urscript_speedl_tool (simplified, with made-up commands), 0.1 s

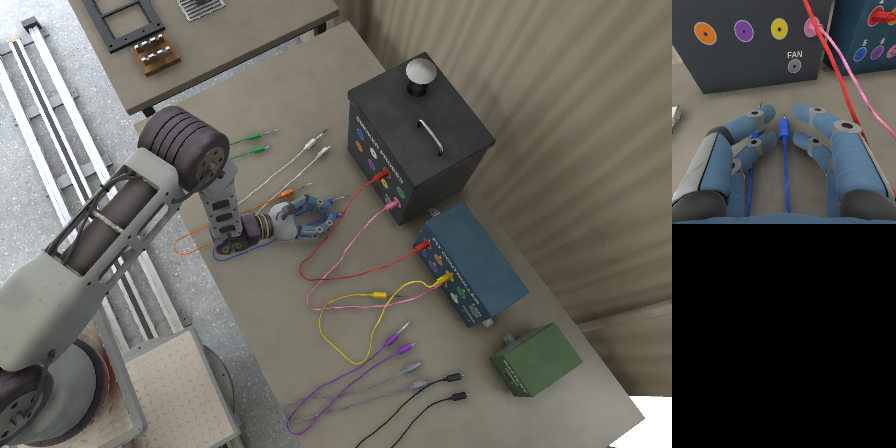R -25 1142 417, 89 34 31, 33 0 -94, 18, tips 18 -17 147, 18 17 147, -18 18 146, -18 -17 147. Base. Camera 1175, 0 95 32, 100 0 0

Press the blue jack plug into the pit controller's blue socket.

speedl(in_tool([-0.015, -0.002, 0.005, 0.00, 0.00, 0.00]), a=5)
rq_move(242)
set_thumb([0.000, 0.000, 0.000])
set_index([0.000, 0.000, 0.000])
set_middle([0.000, 0.000, 0.000])
set_ring([0.000, 0.000, 0.000])
set_base([0.000, 0.000, 0.00])
